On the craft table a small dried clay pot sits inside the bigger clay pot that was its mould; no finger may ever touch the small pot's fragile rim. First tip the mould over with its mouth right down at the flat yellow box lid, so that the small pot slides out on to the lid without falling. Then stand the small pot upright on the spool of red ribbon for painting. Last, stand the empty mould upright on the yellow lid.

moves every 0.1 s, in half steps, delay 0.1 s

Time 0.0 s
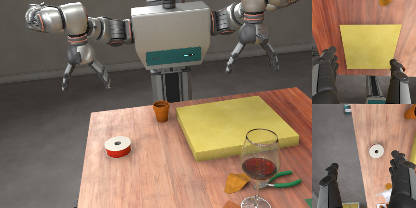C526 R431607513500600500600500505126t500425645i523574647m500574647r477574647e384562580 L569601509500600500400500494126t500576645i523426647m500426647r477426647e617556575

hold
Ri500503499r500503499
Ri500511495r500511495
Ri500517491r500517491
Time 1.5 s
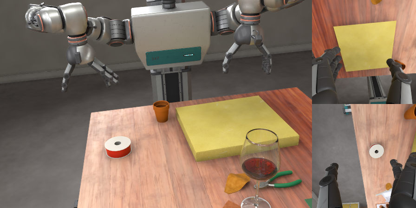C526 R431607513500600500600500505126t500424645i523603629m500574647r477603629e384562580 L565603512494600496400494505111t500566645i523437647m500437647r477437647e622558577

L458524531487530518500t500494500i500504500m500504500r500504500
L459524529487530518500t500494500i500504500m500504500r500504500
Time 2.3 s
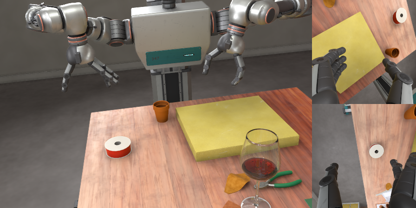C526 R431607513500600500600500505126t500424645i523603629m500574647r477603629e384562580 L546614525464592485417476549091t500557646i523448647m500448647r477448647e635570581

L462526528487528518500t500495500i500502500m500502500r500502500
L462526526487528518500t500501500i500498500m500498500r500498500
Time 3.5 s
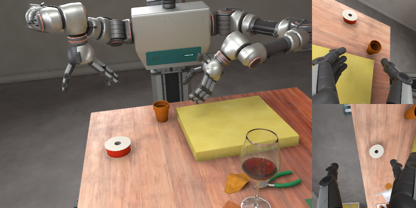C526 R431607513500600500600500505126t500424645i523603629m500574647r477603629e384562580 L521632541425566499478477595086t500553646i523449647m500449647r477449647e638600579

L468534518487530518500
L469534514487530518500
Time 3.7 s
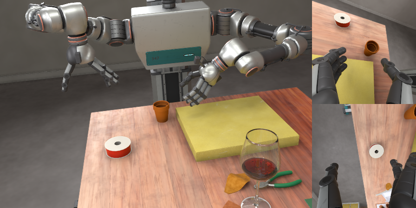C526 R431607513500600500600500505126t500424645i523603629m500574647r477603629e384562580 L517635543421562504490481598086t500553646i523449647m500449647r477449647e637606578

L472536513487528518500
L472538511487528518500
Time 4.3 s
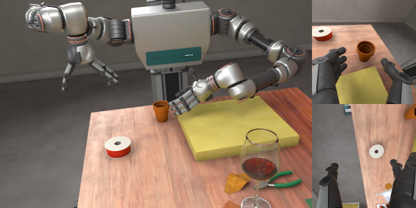C526 R431607513500600500600500505126t500424645i523603629m500574647r477603629e384562580 L509646547415548521522496598086t500553646i523449647m500449647r477449647e629627577

hold
L500500500
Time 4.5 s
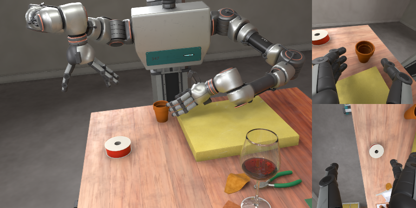C526 R431607513500600500600500505126t500424645i523603629m500574647r477603629e384562580 L507648548415545526529500596086t500553646i523449647m500449647r477449647e627629577

hold
Lt500499500
L491508501498500499500t500495500i500504500m500504500r500504500
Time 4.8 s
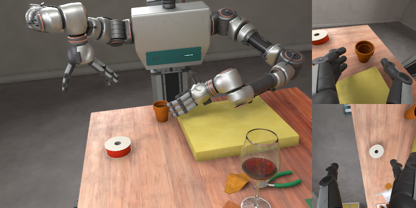C526 R431607513500600500600500505126t500424645i523603629m500574647r477603629e384562580 L507648548415545526529500596086t500553646i523449647m500449647r477449647e627629577

L477520504
L466526506i500504500m500504500r500504500
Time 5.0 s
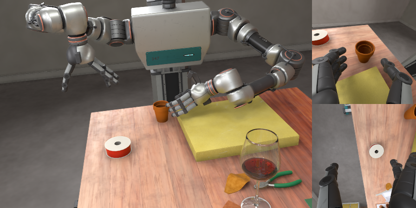C526 R431607513500600500600500505126t500424645i523603629m500574647r477603629e384562580 L507648548415545526529500596086t500552646i523449647m500449647r477449647e627630576

L462526509i500504500m500504500r500504500
L466522511i500504500m500504500r500504500e478506490
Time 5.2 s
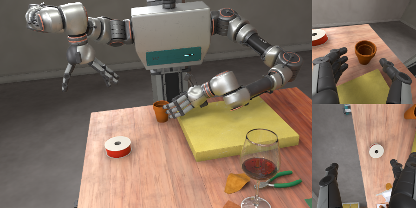C526 R431607513500600500600500505126t500424645i523603629m500574647r477603629e384562580 L503651548415546526529500596079t500549646i523452647m500452647r477452647e624631575

L468518511i500505500m500505500r500505500
L471514508t500498500i500505500m500505500r500505500
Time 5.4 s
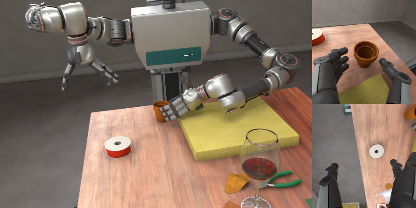C526 R431607513500600500600500505126t500424645i523603629m500574647r477603629e384562580 L499654550415546526529500596076t500548646i523454647m500454647r477454647e622632574

L476512506t500497500i500505500m500505500r500505500
L486508503i500505500m500505500r500505500
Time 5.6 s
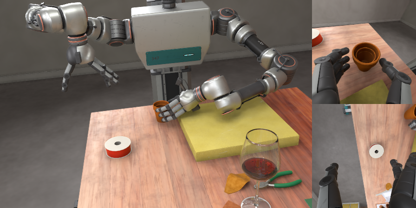C526 R431607513500600500600500505126t500424645i523603629m500574647r477603629e384561580 L496655551415546526529500596074t500548646i523456647m500456647r477456647e619633573

Lt500497500i500505500m500505500r500505500
Lt500497500i500505500m500505500r500505500
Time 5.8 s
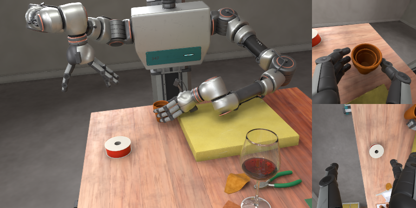C526 R431607513500600500600500505126t500424645i523603629m500574647r477603629e384562580 L494657551415546526529500596069t500546646i523460647m500460647r477460647e618634573

Lt500496500i500505500m500505500r500505500
Li500505500m500505500r500505500
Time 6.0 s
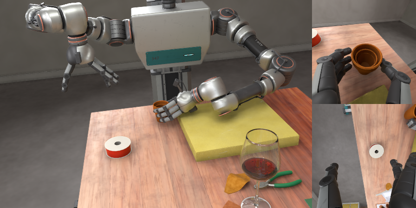C526 R431607513500600500600500505126t500424645i523603629m500574647r477603629e383562580 L494657551415546526529500596065t500545646i523462647m500462647r477462647e618634573

Lt500496500i500505500m500505500r500505500
Lt500496500i500505500m500505500r500505500
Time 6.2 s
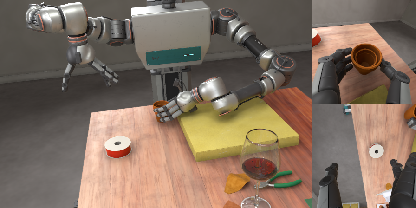C526 R431607513500600500600500505126t500424645i523603629m500574647r477603629e383562580 L494657551415546526529500596061t500544646i523464647m500464647r477464647e618634573

Lt500495500i500501500m500505500r500505500
Lt500501500m500506500r500506500
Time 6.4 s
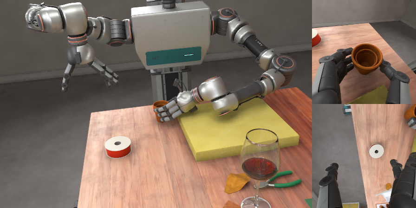C526 R431607513500600500600500505126t500424645i523603629m500574647r477603629e383562580 L494657551415546526529500596056t500542646i523467647m500468647r477468647e618634573

Lt500501499m500502499r500506499
Lm500500499r500506499
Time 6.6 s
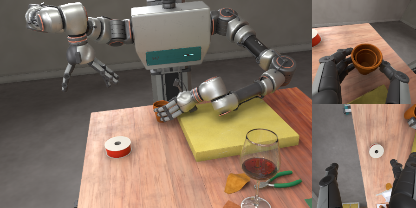C526 R431607513500600500600500505126t500424645i523603629m500574647r477603629e383562580 L494657551415546526529500596054t500541646i523466647m500470647r477471647e618634573

Lr500505500
L500492500501500498500r500504500
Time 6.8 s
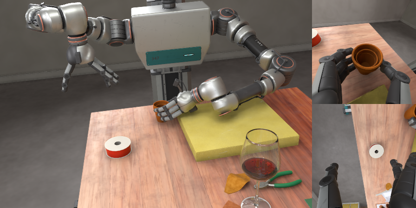C526 R431607513500600500600500505126t500424645i523603629m500574647r477603629e383562580 L494657551415546526529500596055t500543645i523466647m500470647r477474646e618634573

L502476501500498494500t500495500i500503499m500502500r500501500
L506454500499494485500t500487499i500507499m500506500r500504499
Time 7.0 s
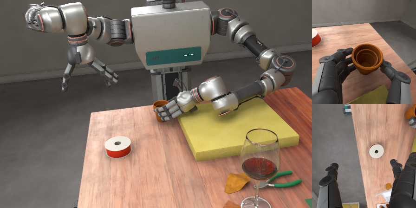C526 R431607513500600500600500505126t500424645i523603629m500574647r477603629e383562580 L494656551415546526529500596056t500543645i523467647m500470646r477476647e618633573

L515434501499490474500t500480497i500510498m500510499r500507498
L528424500497488467500t500479496i500511498m500510498r500509497e516378474
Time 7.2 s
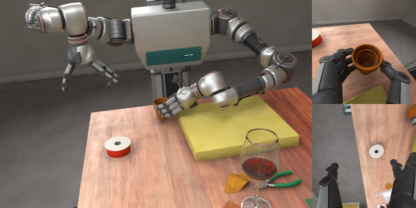C526 R431607513500600500600500505126t500424645i523603629m500574647r477603629e383562580 L494652551417550524527499596054t500542645i523467647m500470646r477476647e619628571

L542428497498488465500t500479496i500513498m500512497r500511497e515370482
L555438495499488463500e517388496
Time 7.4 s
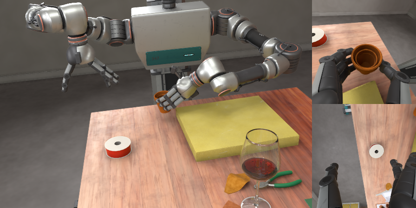C526 R431607513500600500600500505126t500424645i523603629m500574647r477603629e384562580 L497644551423560519522497598052t500540645i523467647m500471647r477476647e621615568

Re500498500 L564450494498488465500e519404507
L572464495498488465500
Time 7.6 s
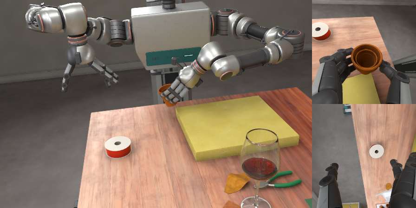C526 R431607513500600500600500505126t500424645i523603629m500574647r477603629e384562580 L503637550431570515516495599052t500540645i523468647m500471647r477477646e623602567

L577476495498488465500
L577484493499488463500
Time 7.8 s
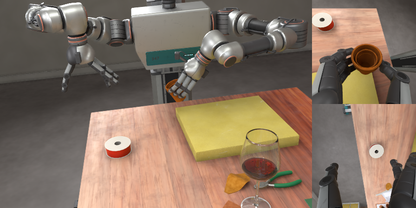C526 R431607513500600500600500505126t500424645i523603629m500574647r477603629e384562580 L511633550439579511511494599052t500540645i523468647m500471647r477477646e625593569

L577494493499488463500
L579502493499488463500
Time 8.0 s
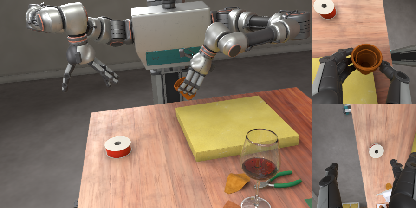C526 R431607513500600500600500505126t500424645i523603629m500574647r477603629e384562580 L520631549450586508505493600052t500540645i523468647m500471647r477477646e628586571

L579508493499488463500e511458517
L577514493499488463500e507460515
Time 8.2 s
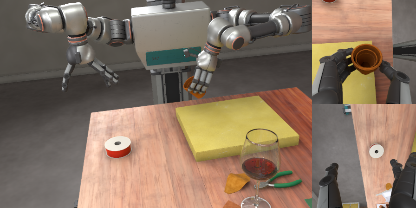C526 R431607513500600500600500505126t500424645i523603629m500574647r477603629e384562580 L529632548462592505499494600052t500540645i523468647m500471647r477477646e629581573

L577520493499488463500e506468513
L573526493499488463500e502478507
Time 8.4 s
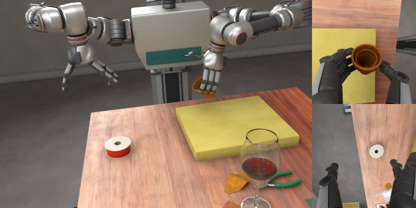C526 R431607513500600500600500505126t500424645i523603629m500574647r477603629e384562580 L536633548471596503494495600052t500540645i523468647m500471647r477477646e631577575

L570534494500490466500e495484502
L557538496499490468500e493490497
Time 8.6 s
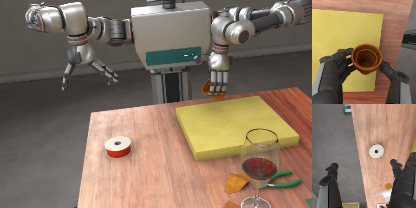C526 R431607513500600500600500505126t500424645i523603629m500574647r477603629e384561580 L546636547487599501488497599052t500540645i523468647m500471647r477477646e631574576

L536536496498492476500e486492493
L516526497499496485500
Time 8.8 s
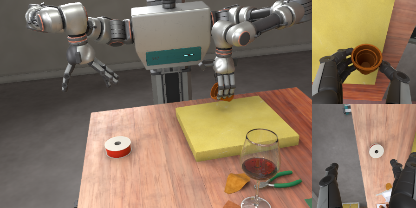C526 R431607513500600500600500505126t500424645i523603629m500574647r477603629e384562580 L552639546496600501484498599052t500540645i523468647m500471647r477477646e631573576

L504512500
hold
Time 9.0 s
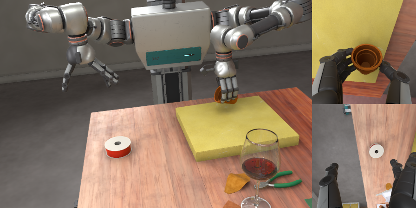C526 R431607513500600500600500505126t500424645i523603629m500574647r477603629e384562580 L555642546503600500482500598052t500540645i523468647m500471647r477477646e629573575

hold
hold
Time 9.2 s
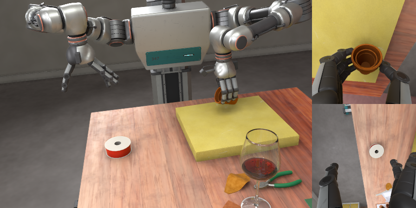C526 R431607513500600500600500505126t500424645i523603629m500574647r477603629e384562580 L555643546505600500481500598052t500540645i523468647m500471647r477477646e629573575

L496510499504502484500
L491520496505506470500
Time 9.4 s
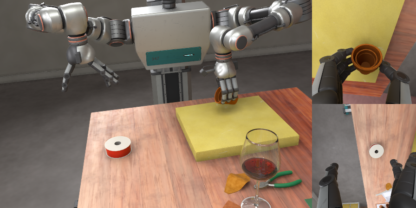C526 R431607513500600500600500505126t500424645i523603629m500574647r477603629e384562580 L556643546505600501481500598052t500540645i523468647m500471647r477477646e629573575

L487524495504506465500
L487522495504506465500
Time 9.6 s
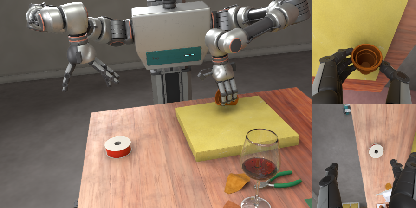C526 R432607514500600500600500505126t500424645i523603629m500574647r477603629e384562580 L556645546513599502483500598052t500540645i523468647m500471647r477477646e622572571

L490516498505504470500
L494508500502502477500
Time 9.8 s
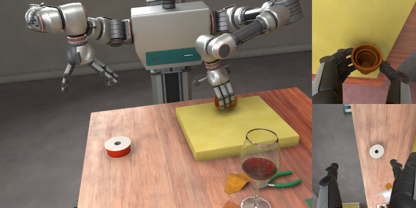C526 R431607513500600500600500505126t500424645i523603629m500574647r477603629e384562580 L554648545529596504486501599052t500540645i523468647m500471647r477477646e614571567

L496502499502500484500
L496498499502500488500
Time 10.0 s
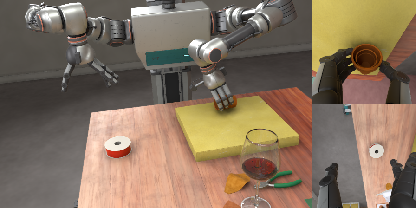C526 R431607513500600500600500505126t500424645i523603629m500574647r477603629e384562580 L553649545536593505486500599052t500540645i523468647m500471647r477477646e608571564

L496498500502500490500
L496498500502500490500
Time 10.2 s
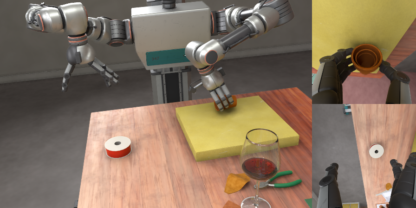C526 R431607513500600500600500505126t500424645i523603629m500574647r477603629e384562580 L553649545542591506486500599052t500540645i523468647m500471647r477477646e605570563

L496498499502500490500
L496498499502500490500
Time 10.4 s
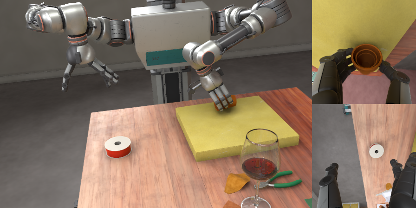C526 R431607513500600500600500505126t500424645i523603629m500574647r477603629e384562580 L553649545545589506486500599052t500540645i523468647m500471647r477477646e602570562

L496498499502500490500
L496498499502500490500
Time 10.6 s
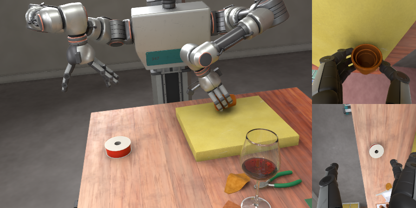C526 R431607513500600500600500505126t500424645i523603629m500574647r477603629e384562580 L552648545548587507486500599052t500540645i523468647m500471647r477477646e600570562

L500498500502500490500
L504498501502500490500
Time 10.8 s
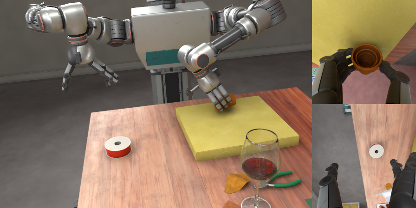C526 R431607513500600500600500505126t500424645i523603629m500574647r477603629e384562580 L552648544552585507486500599052t500540645i523468647m500471647r477477646e597570561

L512498502502500490500
L518498503502500490500
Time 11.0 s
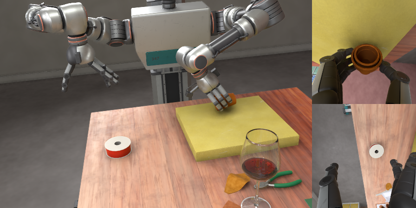C526 R431607513500600500600500505126t500424645i523603629m500574647r477603629e384562580 L552648545554584508486500599052t500540645i523468647m500471647r477477646e595570561

L522498504502500490500e497494501
L521498506502500490500e499492502
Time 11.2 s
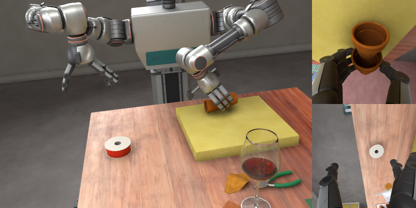C526 R431607513500600500600500505126t500424645i523603629m500574647r477603629e384562580 L555648545558581508486500599052t500540645i523468647m500471647r477477646e595570561

L519496505502500490500e497494501
L518494503504500491500e497494501
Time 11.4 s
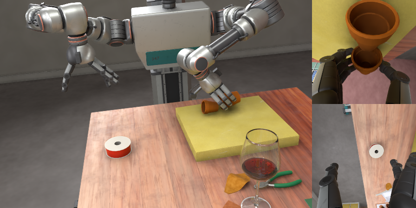C526 R431607513500600500600500505126t500424645i523603629m500574647r477603629e384561580 L557647546561579509486500599052t500540645i523468647m500471647r477477646e595569561

L512496502503500493500
hold
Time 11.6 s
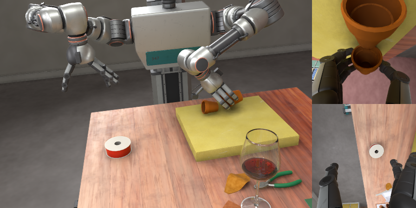C526 R431607513500600500600500505126t500424645i523603629m500574647r477603629e384561580 L559647546564576510486499599052t500540645i523468647m500471647r477477646e595568561

hold
hold
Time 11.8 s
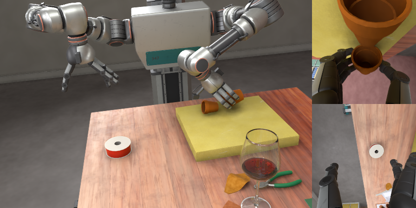C526 R431607513500600500600500505126t500424645i523603629m500574647r477603629e383561580 L560647546565575510486499599052t500540645i523468647m500471647r477477646e594568561

R531500509499488497500t500505500m500495500 L507488498495498513500
R563502519496476494500t500511500m500489500 L517478496489496528500
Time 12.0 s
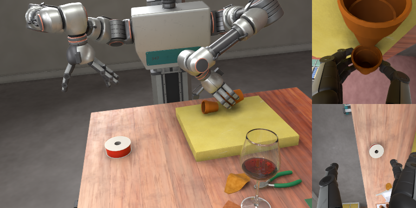C526 R432607514501600500600499506126t500425645i523603629m500573647r477603629e383561580 L560647546564576510486499599052t500540645i523468647m500471647r477477646e594568561

R584502525494468493500t500512500m500489500 L523476489485494533500
R592504528496466494500t500510499m500489499 L523478485485494535500
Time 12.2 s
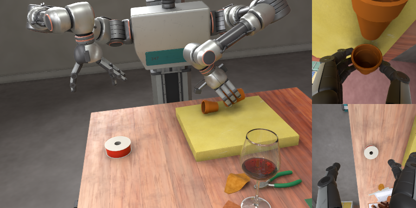C526 R440608516503600498598497517116t500432646i523603629m500566647r477603629e384561579 L561644545554584507484502599052t500540645i523468647m500471647r477477646e602566564

R590506527496464494500t500508499m500489499 L519480479487494536500
R588508527495464492500t500506500m500489500 L514484473487494536500
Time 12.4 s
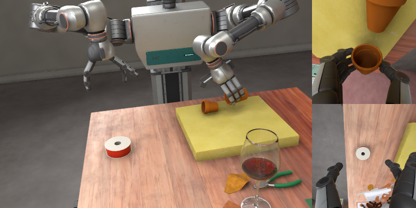C526 R448608518504600497596496527107t500436645i523603629m500561647r477603629e386561578 L563642544546589504482505598052t500540645i523468647m500471647r477477646e611565567

R586508526495464492500t500506500m500488500 L513488471487494536500
R588508527495464492500t500506500m500489500e531494480 L512488473487494534500
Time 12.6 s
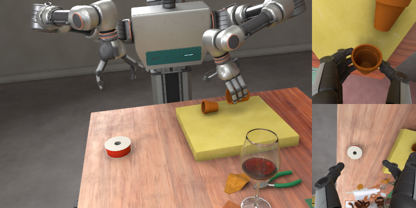C526 R460609522508600495590494543094t500441645i523603629m500553647r477603629e389561575 L565640540530595499478508597052t500540645i523468647m500471647r477477646e620566572

R589508525495464492500t500508500m500495500 L512490473485494533500
R587508524495464492500t500509500m500496500 L513492471485494535500
